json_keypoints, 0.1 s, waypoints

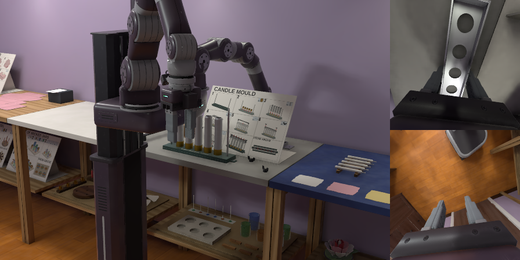R 300 -387 315, 0 0 -100, 42 91 0, 47. L 196 672 16, -1 -1 -100, -18 -98 1, 54. Base. Camera 823 -1442 649, -40 88 -26, 91 42 1
{"right": {"points": [300.1, -387.3, 435.2, 285.6, -417.3, 315.2, 313.5, -356.7, 315.2]}, "left": {"points": [196.8, 672.8, 136.0, 189.6, 635.4, 16.4, 202.6, 708.0, 15.7]}, "base": [0.0, 0.0, 0.000]}

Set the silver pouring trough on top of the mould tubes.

{"right": {"points": [300.0, -387.7, 435.2, 285.6, -417.2, 315.1, 313.5, -356.6, 315.4]}, "left": {"points": [196.0, 673.4, 136.9, 190.0, 640.9, 17.2, 201.2, 703.4, 16.6]}, "base": [0.8, -0.1, 0.000]}
